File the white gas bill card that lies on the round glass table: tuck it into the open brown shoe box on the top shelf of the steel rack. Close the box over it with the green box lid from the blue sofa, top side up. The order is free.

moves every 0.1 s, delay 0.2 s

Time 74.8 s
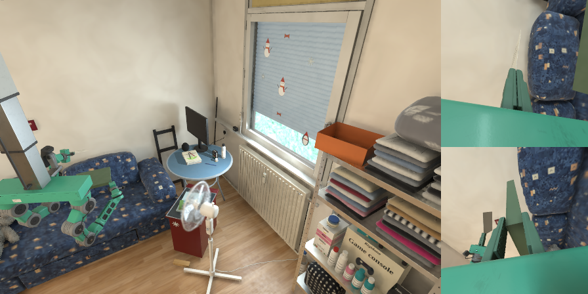C529 R237822684440499580499600501029e246853551 L165765707506531595498595469000e149830607

R491460507501496501500
R494475504
R497488502
hold
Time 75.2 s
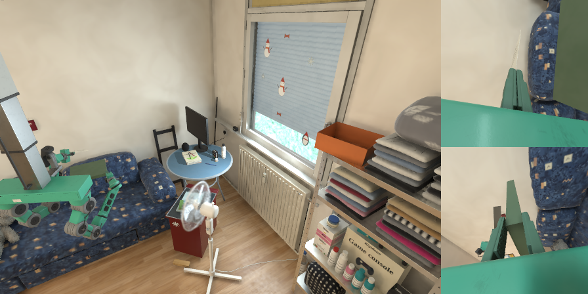C529 R233803688436499576500600501029e250851562 L165765708506531595498595469000e149830607

hold
hold
hold
R500498500e500498501 L500497500e500497499
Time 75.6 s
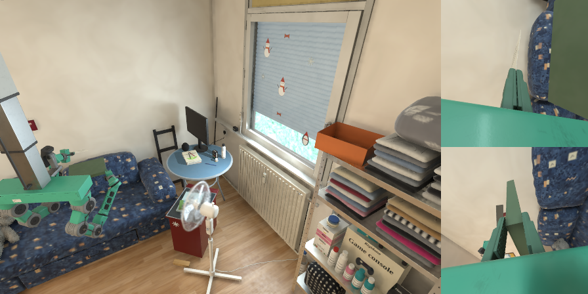C529 R233802688436499576500600501029e250851562 L165765708506531595498595469000e149830607

R500494500e500494501 L500494500e500493499
R500488500e500488501 L500489500e500488499
R500484500e500484501 L500485500e500485500
R500480500e501482502 L500479500e501481501
R500478500e501482503 L500477500e501479502
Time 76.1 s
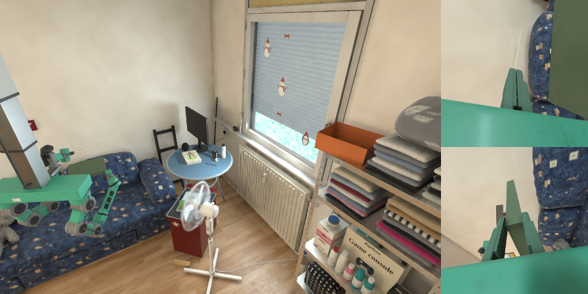C529 R233799688435499576500600501029e250847562 L165762708506531595498595469000e149826607

R500478500e501481503 L500478500e501479502
R500480500e500481501 L500481500e500481500
R500481500e500481501 L500482500e500482500
R500482500e500481501 L500482500e500482500
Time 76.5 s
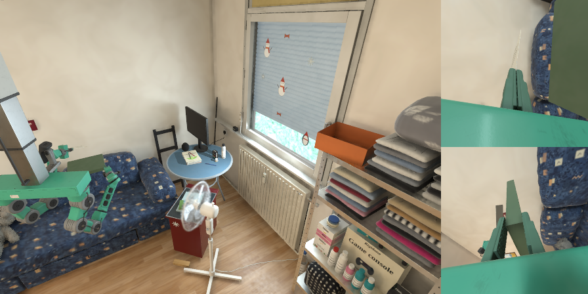C529 R233790688435499576500600501029e251840563 L165753708506531595498595469000e149817608

R500482500e500481501 L500482500e500482500
R500482500e500481500 L500482501e500482500
R500481500e500481501 L500482500e500482500
R500482500e500481500 L500482500e500482499
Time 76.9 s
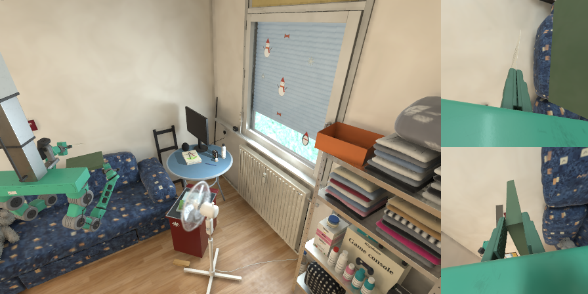C529 R233783688435499576500600501029e251834563 L165746708506531595498595469000e149812608

R500482500e500481500 L500482500e500482499
R500481500e500481501 L500481500e500481500
R500481500e500481501 L500482500e500482500
R500481500e500482501 L500482500e500482500
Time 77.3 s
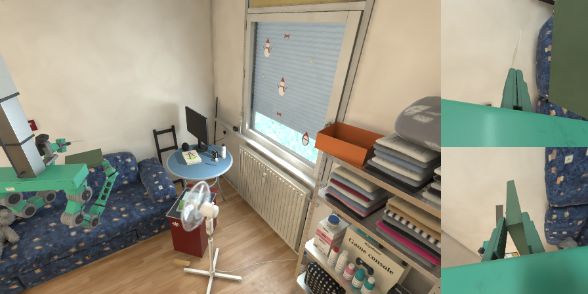C529 R233775688435499576500600501029e251825563 L165738708506531595498595469000e149802608

R500483500e500482500 L500483500e500483500
R500483500e500482500 L500483500e500483500
R500482500e500482501 L500482500e500482500
R500481500e500482501 L500482500e500482500
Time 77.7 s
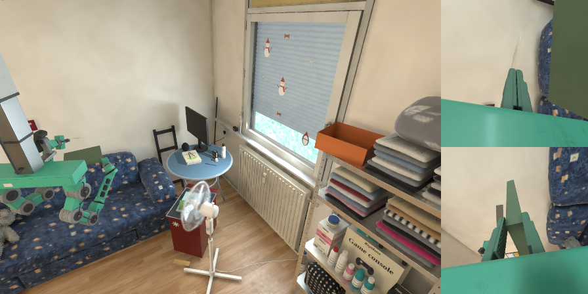C529 R233768688435499576500600501029e251819563 L165731708506531595498595469000e149797608

R500483500e500482500 L500483500e500483500
R500483500e500482500 L500483500e500483500
R500483500e500482501 L500482500e500482500
R500481500e500482501 L500481500e500482500
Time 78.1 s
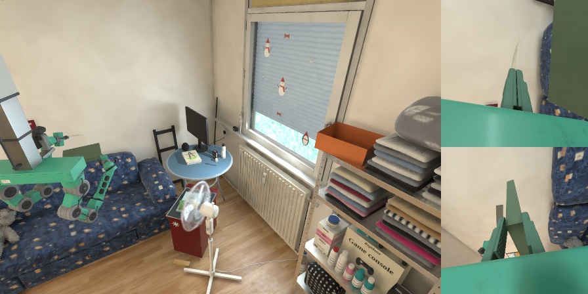C529 R233761688435499576500600501029e251812563 L165724708506531595498595469000e149790608

R500483500e500482500 L500483500e500483500
R500482500e500483501 L500483500e500483500
R500484500e500483500 L500485500e500484499
R500483500e500483500 L500483500e500484500
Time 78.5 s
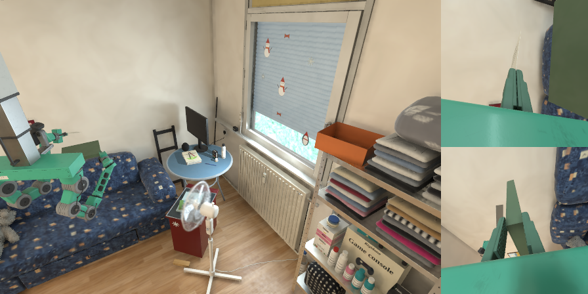C529 R233753688435499576500600501029e251803563 L165716708506531595498595469000e149781608

R500484500e500483500 L500484500e500484500
R500483500e500483501 L500483500e500483500
R500483500e500483501 L500483500e500483500
R500483500e500483501 L500483500e500483500
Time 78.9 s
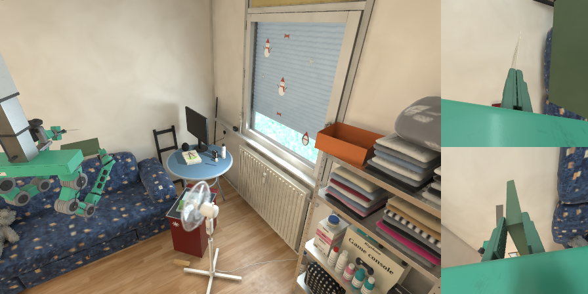C529 R233747688436499576500600501029e251797563 L165710707506531595498595469000e149774608

R500483500e500483500 L500484500e500484500
R500483500e500483501 L500483500e500483500
R500484500e500483500 L500484501e500484500
R500484500e500484500 L500484500e500484500
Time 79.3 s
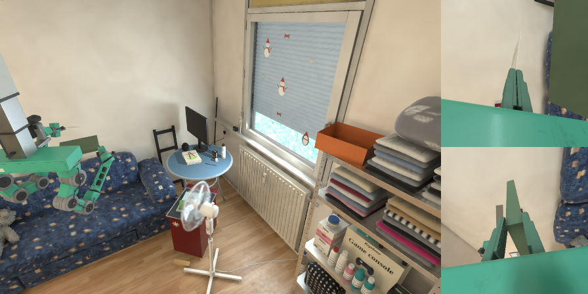C529 R233741688435499576500600501029e251792563 L165704707506531595498595469000e149769608

R500486500e500484499 L500487500e500486499
R500490500e499485498 L500491500e499489496
L500496500e500494496
Le500498498
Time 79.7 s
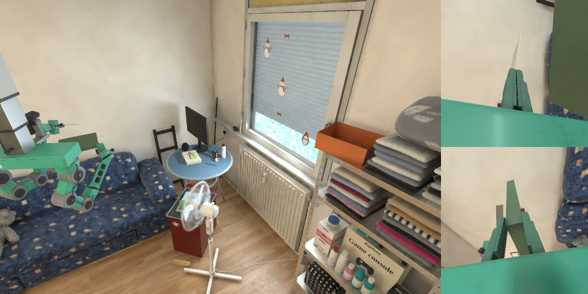C529 R233734688436499576500600501029e250785563 L165697708506531595498595469000e149763608

hold
hold
hold
hold
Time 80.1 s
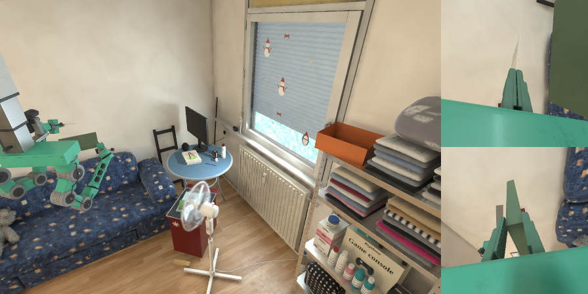C529 R233734688436499576500600501029e250783562 L165696708506531595498595469000e148761607

R500498500 L500499500
R500496500e500496501 L500496500e500496501
R500491500e500491500 L500492500e500492501
R500487500e500486500 L500487500e500487500
R500483500e500484501 L500483500e500483501
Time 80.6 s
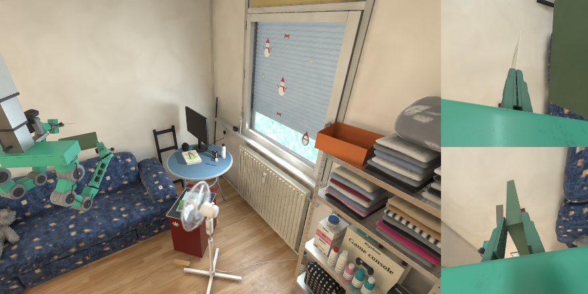C529 R233732688436499576500600501029e250781562 L165695708506531595498595469000e148760607

R500479500e501484504 L500478500e501479503
R500478500e501484504 L500479501e501480503
R500482500e501484502 L500482501e501483501
R500485500e500484500 L500485500e500485500
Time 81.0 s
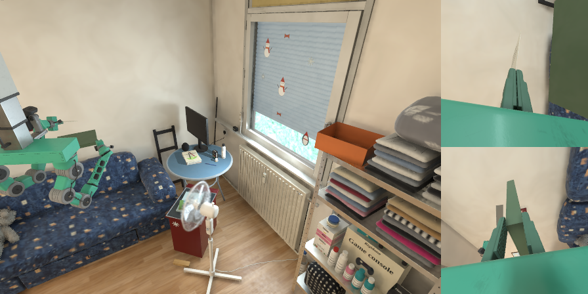C529 R233725688435499576500600501029e251775563 L165688707506531595498595469000e149752608

R500485500e500484500 L500485499e500485500
R500484500e500484500 L500485500e500485500
R500484500e500484501 L500484500e500484500
R500484500e500484501 L500484500e500484500
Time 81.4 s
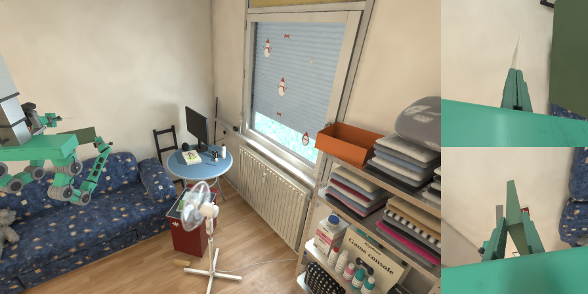C529 R233719688435499576500600501029e251770563 L165682707506531595498595469000e149747608

R500484500e500484501 L500484500e500484499
R500485500e500484500 L500485500e500485500
R500485500e500484500 L500485500e500485500
R500484500e500484500 L500484500e500485500
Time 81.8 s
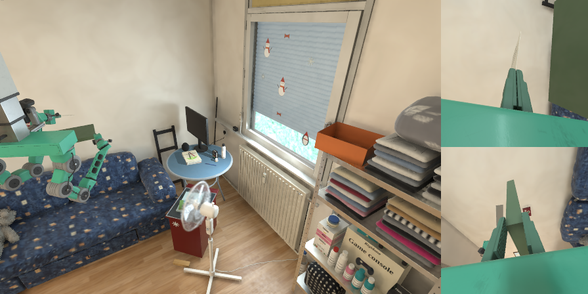C529 R233713688435499576500600501029e251764563 L165676708506531595498595469000e149741608

R500484500e500484501 L500484501e500485500
R500484500e500484501 L500484500e500484501
R500484500e500484501 L500484500e500484500
R500483500e500484501 L500484500e500484500
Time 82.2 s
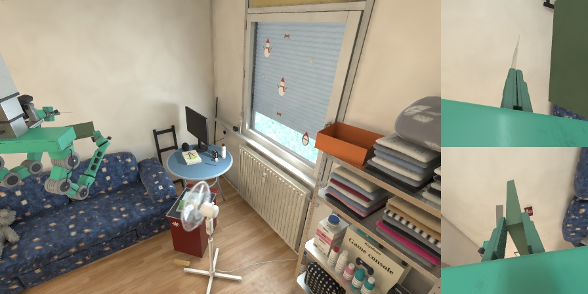C529 R233707688435499576500600501029e251757563 L165669708506531595498595469000e149735608

R500485500e500484500 L500486500e500486499
R500485500e500484500 L500485500e500486500
R500484499e500484500 L500485500e500484500
R500483500e500484501 L500483500e500484500
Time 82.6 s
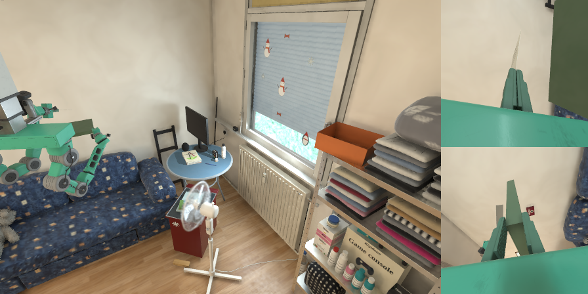C529 R233700688435499576500600501029e251749563 L165662708506531595498595469000e149727608

R500485500e500484500 L500486500e500485499
R500486500e500484500 L500486500e500485499
R500484500e500484501 L500485500e500484500
R500484500e500484501 L500483500e500484500
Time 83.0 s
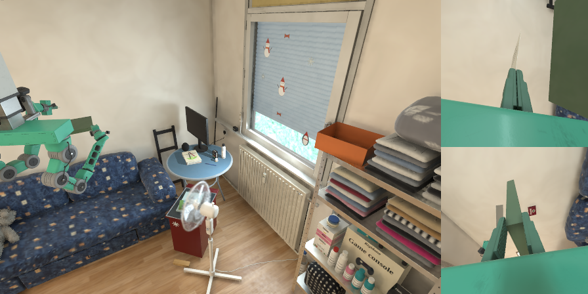C529 R233694688435499576500600501029e251745563 L165657708506531595498595469000e149722608

R500484500e500484500 L500484500e500484500
R500483500e500483501 L500483500e500483501
R500483500e500484501 L500484500e500484500
R500484500e500484501 L500484500e500484500
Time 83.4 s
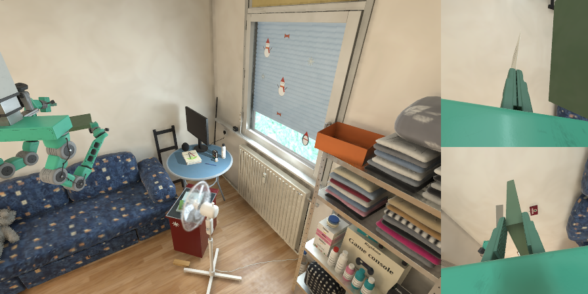C529 R233688688435499576500600501029e250738563 L165651708506531595498595469000e149716608

R500486500e500485500 L500486500e500486499
R500485500e500484500 L500484500e500485500
R500484500e500484500 L500484500e500484500
R500483500e500484501 L500484500e500484500
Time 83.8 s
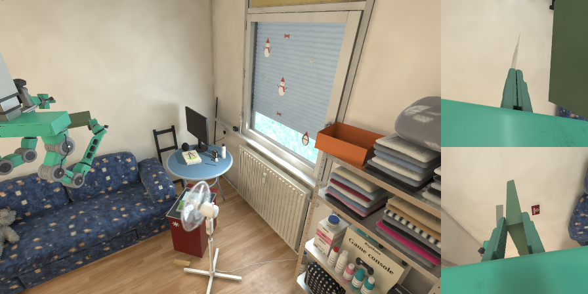C529 R233681688435499576500600501029e250730563 L165643708506531595498595469000e149708608

R500485500e500484500 L500485500e500485500
R500485500e500484500 L500485500e500485500
R500485500e500484500 L500484500e500485500
R500484500e500485501 L500485500e500485500
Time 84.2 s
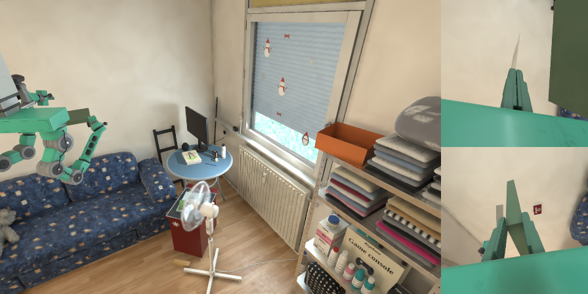C529 R233674688435499576500600501029e250724563 L165637708506531595498595469000e149702608

R500484500e500485501 L500485500e500485500
R500485500e500485501 L500485500e500485500
R500487500e499485499 L500487500e500487499
R500491500e499486497 L500491500e499490497
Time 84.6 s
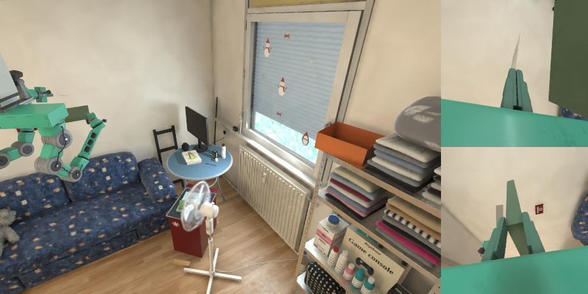C529 R233669688436499576500600501029e251719563 L165632708506531595498595469000e149697608

Re499491498 Le499495497
hold
hold
hold
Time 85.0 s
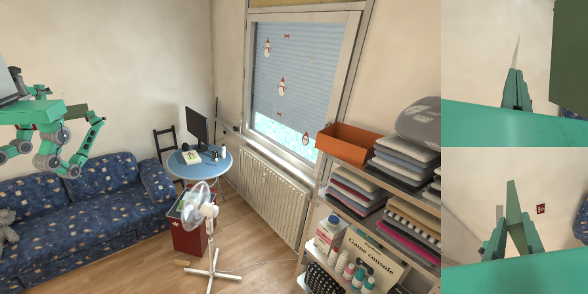C529 R233665688436499576500600501029e250714562 L165628708507531595498595469000e148693607

hold
hold
B501499499
B502497498
R500499500 B503493495
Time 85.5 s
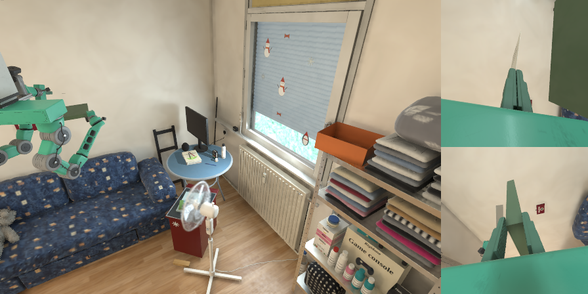C529 R233665688436499576500600501029e250714562 L165628708507531595498595469000e148693607

B505490493
B507486490
B509483488
B510479485
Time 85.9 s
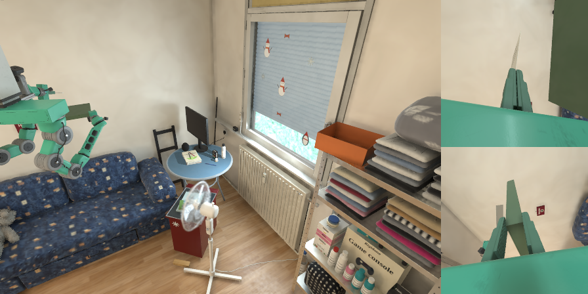C529 R239665690437499578499600501029e254714563 L172628710508531595497595469000e153693610

B511476483
L500500500 B513472480
B515469478
B516466476
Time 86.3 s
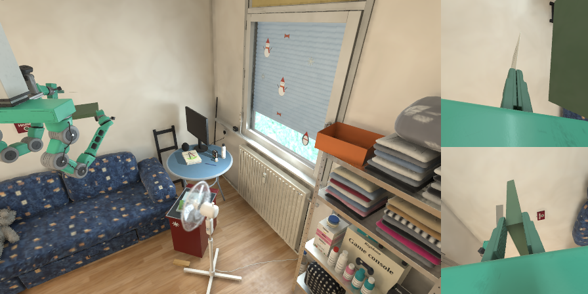C529 R256665692441499581500600501029e264714565 L190628716513531594496595469000e166693617

B517463474
B518460472
B520458470
B521455468
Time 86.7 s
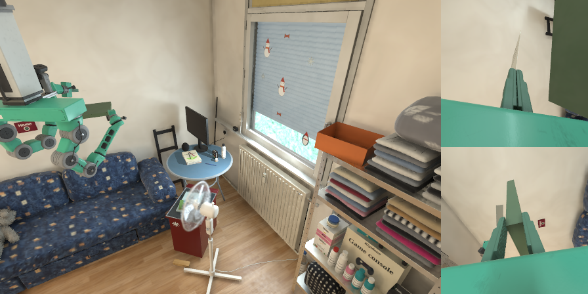C529 R278665695447499585500600501029e275714567 L213628723519531593494595470000e180693624

B522452466
B523449464
B524447462
B525445461
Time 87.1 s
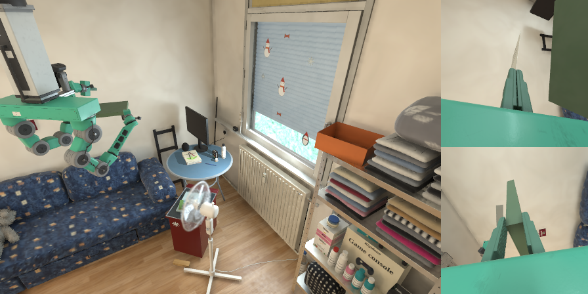C529 R315665695457499590500600501029e300714569 L254628731530531590490595471000e213693637

B527442459
B528439458
B528438457
B528436455
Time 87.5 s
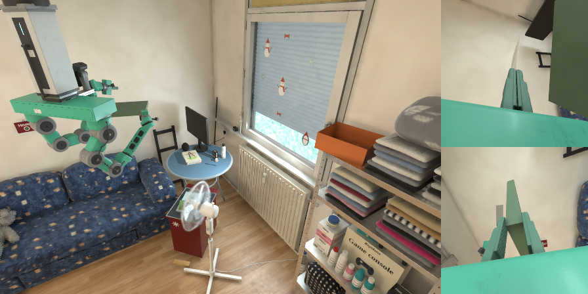C529 R354665692468499595500600501029e325714568 L298628734540531586487595472000e246693646

B529435454
B529434454
B530433453
B530432452
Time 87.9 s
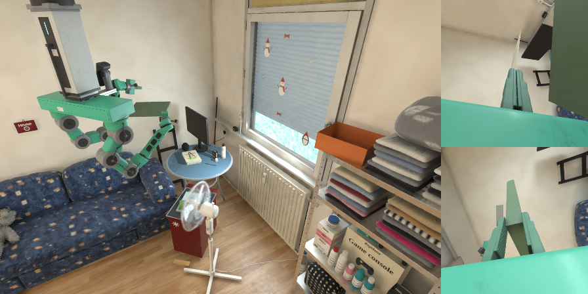C529 R398665682481499598500600501029e352714563 L348628732552531580483595474000e285693651

B530432452
R500500500500500501500 B531430451
B531430451
B532429450
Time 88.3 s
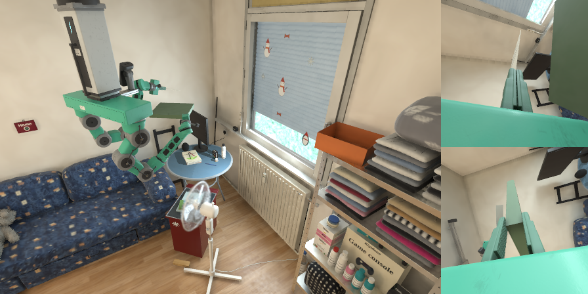C529 R437665667493499600500600501029e373714556 L394628723561531573480595476000e316693652

B532429450
B531429450
B530430451
B531431452
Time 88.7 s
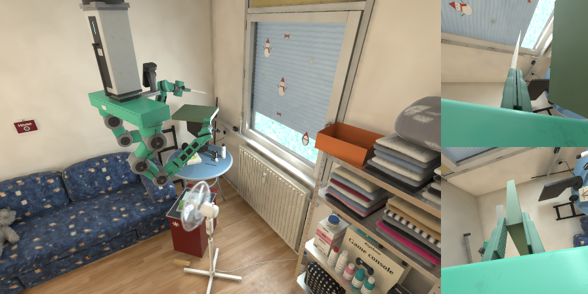C529 R480665644508499600500600501029e400714544 L446628705571531563477595480000e358693647

B531432452
B530432452
B529433453
B530434454
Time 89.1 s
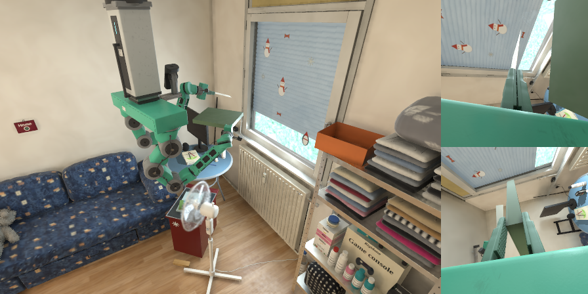C529 R523665611524499597500600501029e431714523 L499628677581531550474595484000e407693632

B529436455
B528437455
B528438456
B527441458
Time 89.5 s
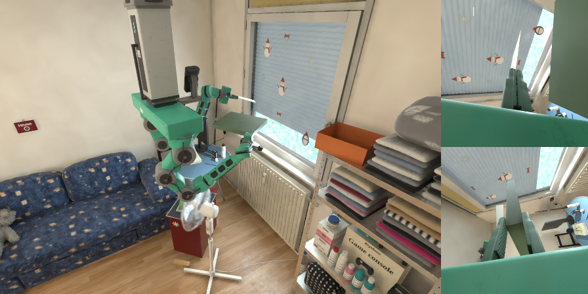C529 R554665578537499593500600501029e451714504 L540628648587531539472595487000e443693615

B526443460
B525445462
B524448464
B523450465
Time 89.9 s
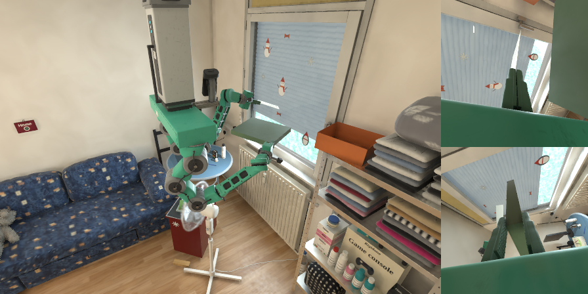C529 R576665550547499588500600501029e463714490 L569628620591531529471595491000e465693601

B521453466
B520456468
B519458470
B518462473
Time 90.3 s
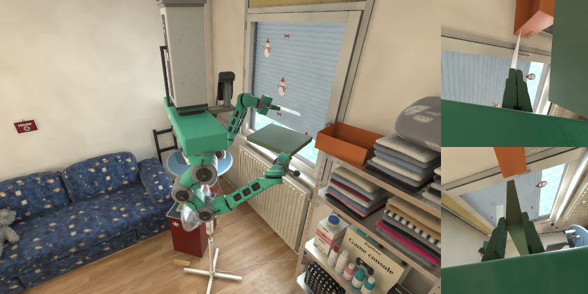C529 R593665520556499583500600501029e475714472 L594628591593531519470595494000e489693582

B517464475
B516468477
B514471479
B512474481
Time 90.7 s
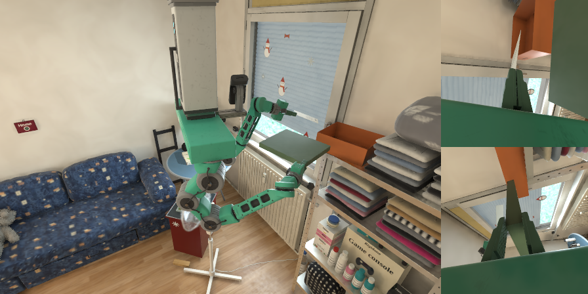C529 R606665494563499577500600501029e485714454 L612628564594531511469595496000e510693562

B511477484
B510480486
B508484489
B506488491
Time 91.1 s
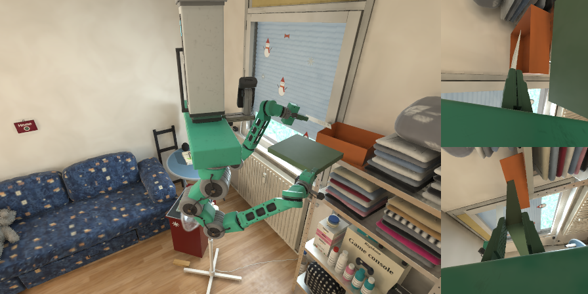C529 R611665480567499574500600501029e488714447 L621628550595531507469595498000e518693554

B504491494
B503494496
hold
hold
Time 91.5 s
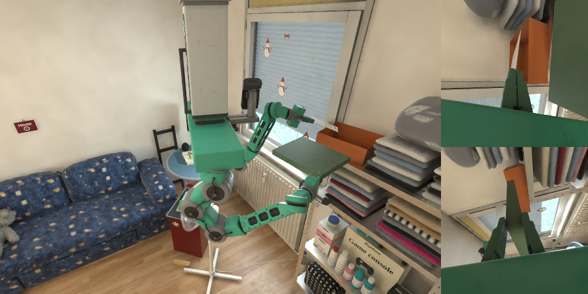C529 R614665472569499573500600501029e491714441 L626628542595531504469595499000e523693547

hold
hold
L502500501
L511500504500500502500
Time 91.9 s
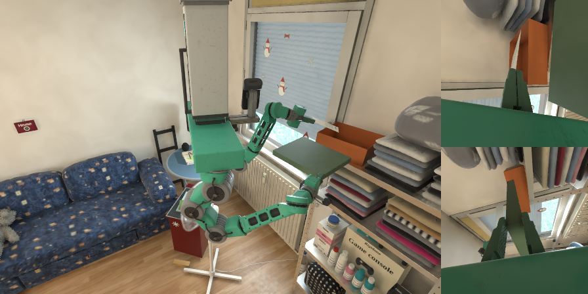C529 R614665472569499573500600501029e491714441 L626628542595531504469595499000e523693547

L522500508500500505500
L537500513499500509500
L548501516499500511500
L553500518499499512500
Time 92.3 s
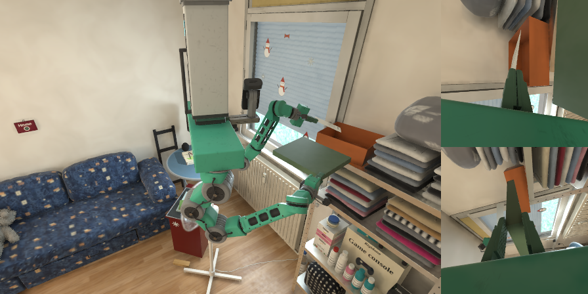C529 R614665472569499573500600501029e491714441 L634628544593538504462593498000e529686549

L553500518499499512500
L551500518499500511500
L551501518499500511500
L547503516499500510500
